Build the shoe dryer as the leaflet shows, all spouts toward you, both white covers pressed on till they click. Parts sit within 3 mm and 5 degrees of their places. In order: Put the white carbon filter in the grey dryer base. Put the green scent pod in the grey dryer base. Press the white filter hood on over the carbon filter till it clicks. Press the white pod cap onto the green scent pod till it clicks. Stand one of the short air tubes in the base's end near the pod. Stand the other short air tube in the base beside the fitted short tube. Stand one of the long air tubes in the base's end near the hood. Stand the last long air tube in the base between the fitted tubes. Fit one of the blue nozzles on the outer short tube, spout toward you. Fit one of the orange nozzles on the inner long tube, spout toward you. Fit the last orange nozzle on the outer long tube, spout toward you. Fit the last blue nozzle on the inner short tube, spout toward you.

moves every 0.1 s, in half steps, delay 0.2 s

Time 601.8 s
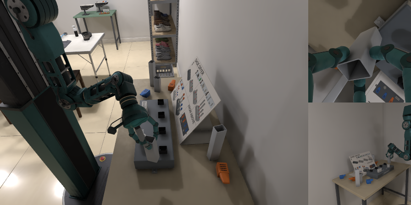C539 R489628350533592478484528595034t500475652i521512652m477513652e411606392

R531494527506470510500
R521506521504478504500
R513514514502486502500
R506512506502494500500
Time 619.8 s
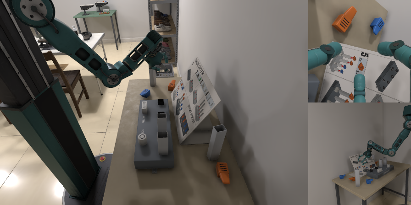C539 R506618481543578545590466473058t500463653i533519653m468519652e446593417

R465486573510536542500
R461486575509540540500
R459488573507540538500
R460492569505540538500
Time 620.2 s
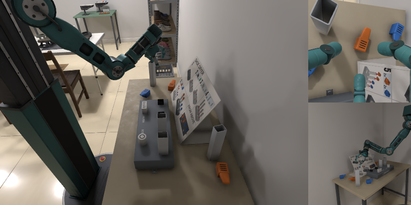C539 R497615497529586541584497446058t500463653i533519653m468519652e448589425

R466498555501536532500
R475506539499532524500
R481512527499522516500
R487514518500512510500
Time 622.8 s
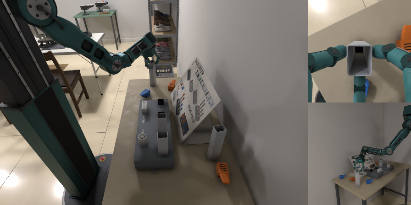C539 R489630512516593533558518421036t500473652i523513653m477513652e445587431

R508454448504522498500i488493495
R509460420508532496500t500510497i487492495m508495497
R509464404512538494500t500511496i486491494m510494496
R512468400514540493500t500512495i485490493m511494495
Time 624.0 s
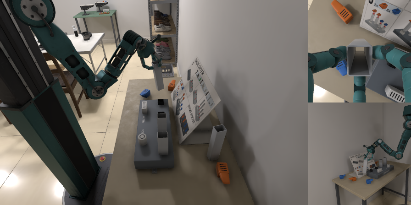C539 R496608461538590521489526404034t500475652i522513653m479512651e430602406

R512482434489536516500i486490493
R510492446494530510500i486490493
R507506462496522506500i486489493
R505516478496514502500i486489493m510494496
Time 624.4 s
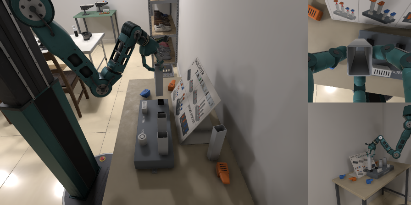C539 R499604445530595504460516410034t500475652i522513653m479512651e435601406

R502512490i486489493
Ri486489493
Ri486489493
Ri486489493
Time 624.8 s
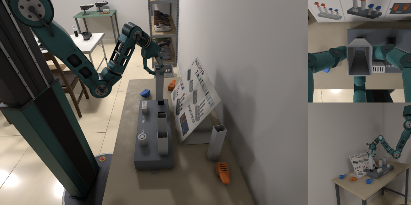C539 R499606441529596499452514414034t500475652i522513653m479512652e434601405

R500500500i486489493
R500504500502500498500i486489493
R498508500502502494500i486489493
R498510500502502494500i486489493
R498510500500500496500i486488493
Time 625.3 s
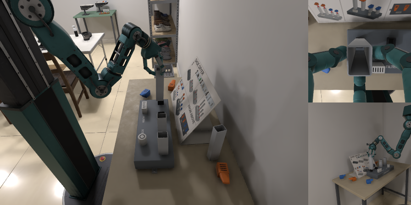C539 R500607441530595500452515414034t500475652i522513653m479512652e432602405

R500510500i486488493
R500512500i486488493
R500512500i486488493
R500510500i486488493
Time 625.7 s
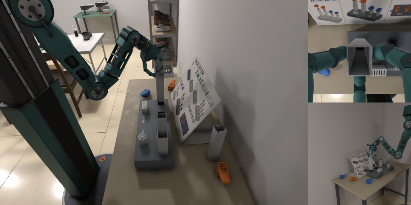C539 R499609441533595500452517414034t500474652i522513653m479512652e429603403

R498508500i486488493
R498508500i486488493
R500510500i486488493
R500510500i486488493
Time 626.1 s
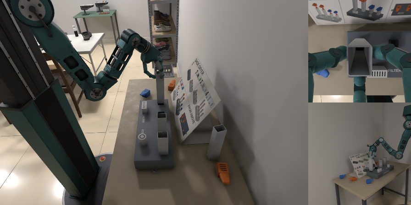C539 R499611441532595500452517414034t500474652i522513653m479512652e428603403

R500510498i486488493
R500510500i487488493m509495496
R500510500i487488493
Ri487488492
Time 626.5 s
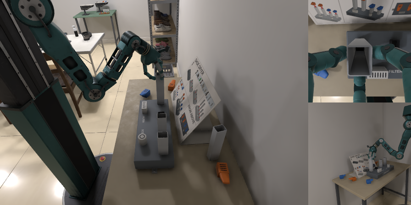C539 R499614441532595500452517414034t500474652i522513653m479512652e426604402

Ri487488492
Ri487488493
Ri487488493
Rt500508497i491491495m506496497
Rt500502499i497497499m502499499
Rt500499500i501500500m499500500
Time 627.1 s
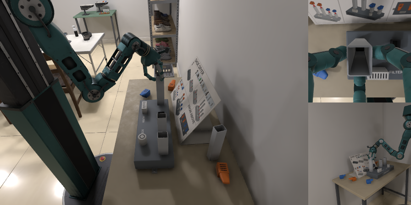C539 R499615441533595500452517414035t500474652i523513653m478513651e426604402

Rt500499500i501501500m499501500
Rt500498500i501501500m498501500
Rt500498500i502501500m498501500
Rt500494500i505503500m494503501
Rt500494500i506503500m494503501
hold
Ri502501500
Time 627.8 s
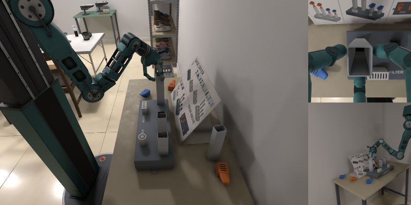C539 R499615441533595500452517414047t500467653i528516653m473516652e426604402

Rm498501500
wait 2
R500474500t500497500i502501500m497502500
R502450496i503502500
R517444475504496498500
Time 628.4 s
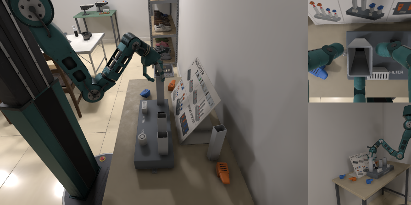C539 R499614441532595500452516414052t500465653i530517653m470517652e427603402

R532450451506494496500
R545468430506496492500
R551490418506500488500
R555500414507504486500
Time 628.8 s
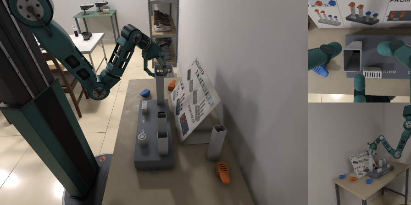C539 R504603434535594504455521413058t500463653i533519653m467519653e435601401

R555500414505504486500
R553500416503502486500
R555500416503502486500
R555500414500502490500
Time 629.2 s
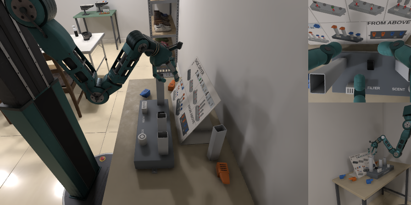C539 R517602415544589508456529415059t500463653i533519653m467519653e436601393

R557500414
R557500414
R555500414500498500500
R555500416500496504500
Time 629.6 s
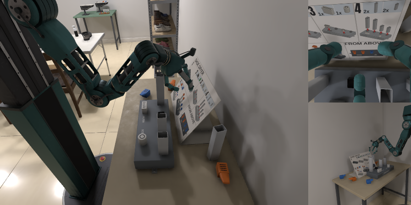C539 R529602396549587508457532416059t500463653i533519653m467519653e444598385

R557500416500496506500
R557500414500494504500
R555500414500494504500
R553508418500492504500
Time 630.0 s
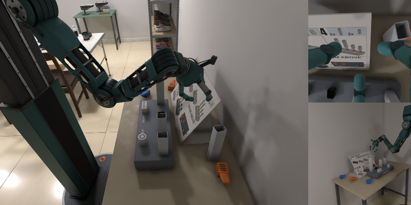C539 R542602377546588510459531414059t500463653i533519653m467519653e456589374

R549520426500490500500
R532540451500488498500
R513556478500486496500
R502554494500490496500
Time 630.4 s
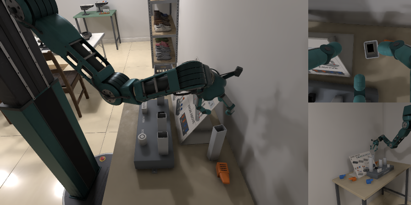C539 R553605360544589514465531412059t500463653i533519653m467519653e465578364

R500540500
R498522500
hold
R500500500
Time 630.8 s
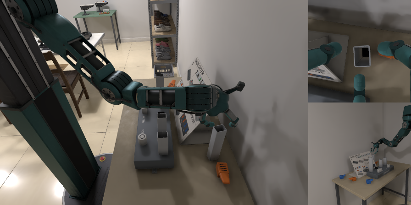C539 R554615359545588517470532410059t500463653i533519653m467519653e464578363

hold
R500502500500498500500
R500518500500490500500
R500534498500486500500
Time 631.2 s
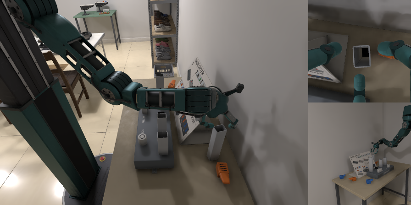C539 R554616359545588517471532410059t500463653i533519653m467519653e464578363

R498544498500488500500
R498544498500490500500t500503500i497498500m503499500
R500540500t500505500i495497500m504497500
R500532500t500505500
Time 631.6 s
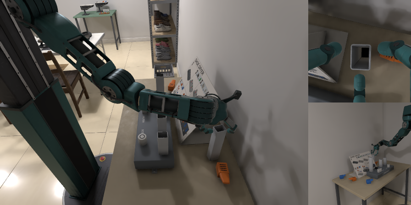C539 R554625359543588521480532407058t500463653i533519653m468519653e467574361

R500524500t500505500i495497500m504497500
R500516500t500505500i495497500m504497500
Rt500505500i495497500m504497500
R500502500t500505500i495497500m504497500
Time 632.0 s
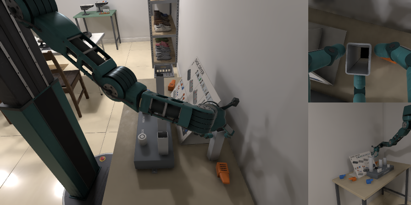C539 R554630359543588521480532407045t500470653i526515653m473516652e468572360

Rt500505500i495497500m504497500
Rt500500499i499500500m504497500
Rt500504498i494497497m505497498
Rt500509497i489493495m509495496
R500496500t500513496i485491493m513493494
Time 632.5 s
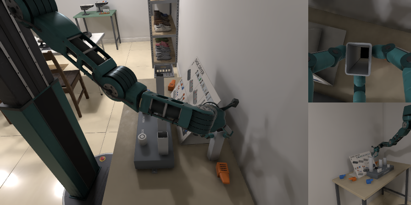C539 R554631358543588521480532407038t500472653i524514653m477514653e468572360

R500474502
R500448502500504502500m510494495
R498424504502508504500i485491493m509495496
R494406506504512506500
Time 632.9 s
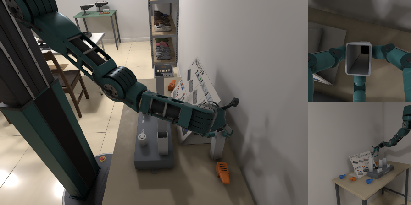C539 R554627359543588521479532407033t500474652i523513653m480512651e467574361

R492398508504516506500
R492398508502518508500
R490396506498518510500
R484400507494520510500i486490493
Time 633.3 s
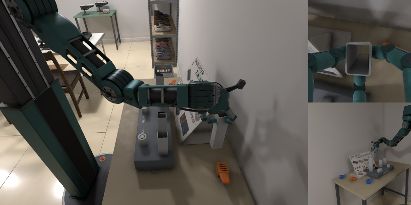C539 R552606360541590518468532411033t500474652i523513652m480512651e466576363

R461430527488518508500i486490493
R438460550482516505500i486490493
R426482565482512503500i486490493
R421494569484508501500i486489493
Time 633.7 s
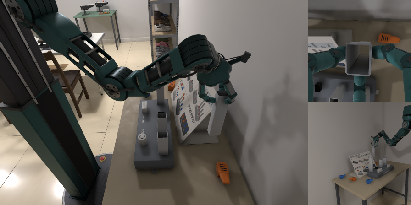C539 R546589363537593506454523414033t500474652i523513652m480512651e466578368

R423502573490504500500i486489493
R427504575496500498500i486489493
R431504578502496496500t500511495i486489493
R435504580508492496500i487489493
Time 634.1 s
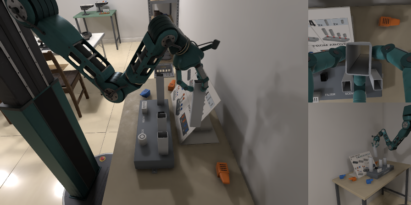C539 R529587379537593494450515415033t500474652i522513652m480512651e458589379

R435504582510488498500i487489493
R435502580512486498500i487488493m508495497
R435500578512486500500i487488493
R435504574510488504500i487488493
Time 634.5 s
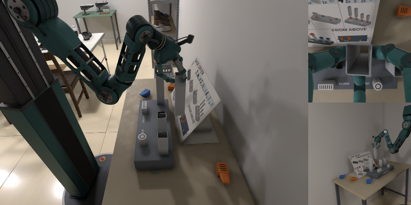C539 R514588396540592502456521413033t500475652i523513652m480512651e448596386

R444528562i487488493
R458554547502500504500i487488493
R475566525502504504500i487488493
R490568508500508502500i487488493
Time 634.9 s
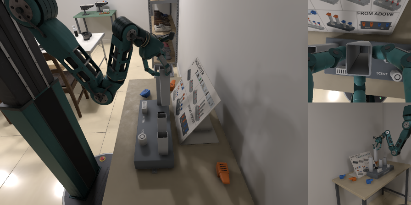C539 R501592411538592509461525412033t500475652i522513652m480512651e437601392

R498556498i487488493
R500540498500502500500i487487493m508496497
R500520500500502500500i487487493
R500506500i487487493
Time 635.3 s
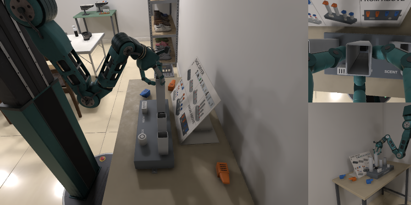C539 R499605413537593507457524413033t500475652i522513652m480512652e424605393

Rt501511496i487487493
Rt501511496i487487493m507496497
Rt501511496i487487493
R500504500502500500500t501511496i487487493
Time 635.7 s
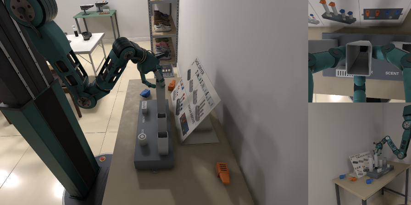C539 R499607413537593507456524414033t500475652i522513652m480512652e423605393

R500508500504500500500t501511496i487487493
R498510500504502500500i487487492
R498510502i487487492
R500510502i487487492
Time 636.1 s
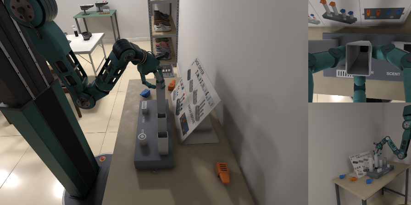C539 R499608413537592509455526414033t500474652i522513652m479512652e422605392

R500510500i488487493m506497497
R500510500i488487493
R500510500i488487493
R500510500t501511496i488487494
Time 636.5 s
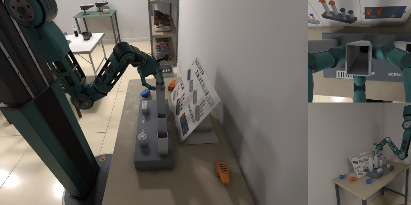C539 R499611413537592509455526415033t500474652i522513652m479512651e420605392

R500510500t501511496i488487493m506497498
R500510500t501511496i488487493
R500510500i487486493
R498510500t501512496i488486493
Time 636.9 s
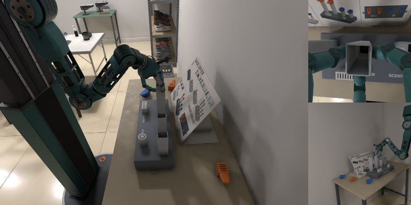C539 R499613413537592509455526415033t500474652i522513652m479512651e418606392

R500510500t501512496i488486493
R500508500t501511496i488487493
Rt501511496i488486493
Rt501511496i488486493
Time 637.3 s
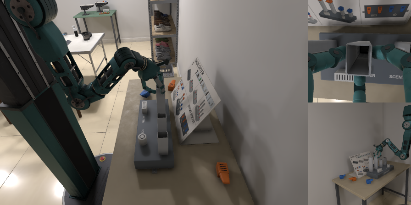C539 R499615413537592509455526415033t500475652i522513652m479512651e416606392

Rt501511496i488486493
Rt501511496i488486493
Rt500506498i493492497m503498499
Rt500501500i499499500m501500500
R500500500t500499500i501500500m499500500
Rt500499500i501501500m498501500
Rt500498500i501501500m498501500
Rt500498500i502501500m497502500
Rt500493499i506503499m494504500
Rm494504500
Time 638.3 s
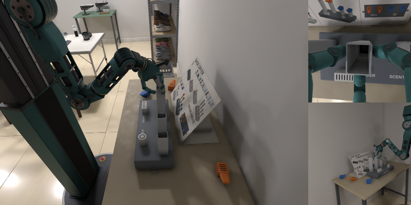C539 R499615413537592509455526415039t500471653i525514653m477513652e416606392

Rt500495500i504502500m495503501
hold
hold
hold
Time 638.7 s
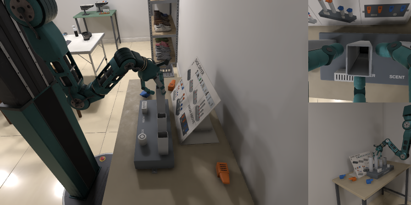C539 R499615413537592509455526415053t500465652i530517653m471517653e416606392

R500474500t500495500i504502500m495503500
R498448506500498500500t500493500i506503500m493504500
R491440532504496500500
R480448561508494502500
R471470583510488500500
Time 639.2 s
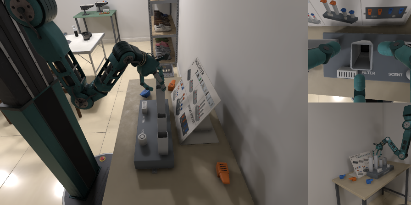C539 R498607416537592511457527414065t500459653i535520653m465520653e422605393

R467490595508484498500
R464500601508482496500
R464500601510484494500
R464504599512486492500
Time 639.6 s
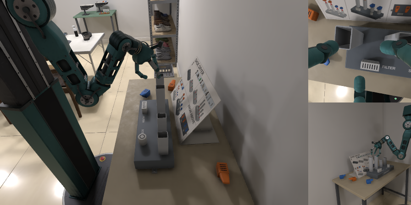C539 R491603437536591520466533412067t500458653i536521653m464521653e422605397

R466506597512488492500
R468508599512488498500
R468512601514490505500
R474518597512494510500
